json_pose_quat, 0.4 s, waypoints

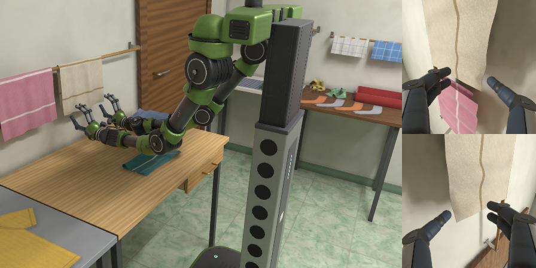R 815 -93 1006, 79 -4 61, -61 3 79, 65, tips 0 -42 146, 12 40 147, -12 41 147. L 815 103 1008, 79 4 61, 61 3 -79, 65, tips 0 42 145, 12 -41 147, -12 -41 146. Base. Camera -402 1241 1631, 40 -82 -41, -89 -46 5
{"right": {"position": [0.815, -0.093, 1.006], "rotation": [0.651, 0.321, 0.305, 0.616], "gripper": 0.065, "thumb": [0.000, -0.042, 0.146], "index": [0.012, 0.040, 0.147], "middle": [-0.012, 0.041, 0.147]}, "left": {"position": [0.815, 0.103, 1.008], "rotation": [0.650, -0.320, 0.306, -0.618], "gripper": 0.065, "thumb": [0.000, 0.042, 0.145], "index": [0.012, -0.041, 0.147], "middle": [-0.012, -0.041, 0.146]}, "base": [0.000, 0.000, 0.000]}

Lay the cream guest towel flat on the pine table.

{"right": {"position": [0.836, -0.093, 1.025], "rotation": [0.651, 0.322, 0.306, 0.616], "thumb": [0.000, -0.041, 0.146], "index": [0.012, 0.041, 0.147]}, "left": {"position": [0.837, 0.103, 1.027], "rotation": [0.650, -0.321, 0.306, -0.618], "gripper": 0.066, "middle": [-0.012, -0.041, 0.147]}}
